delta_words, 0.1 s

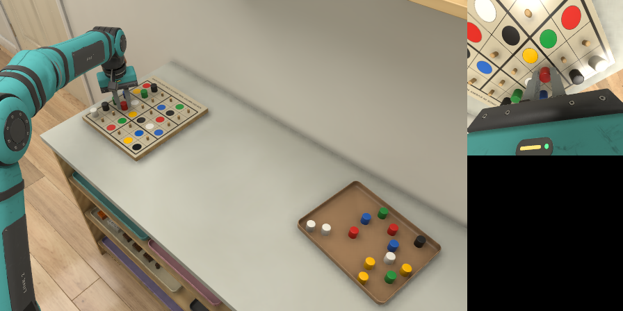R -354 845 1022, 0 100 0, -94 0 -35, 20. Camera 886, 0 73 69, 100 0 0

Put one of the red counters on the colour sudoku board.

R down 2 tipaway 0 open 15
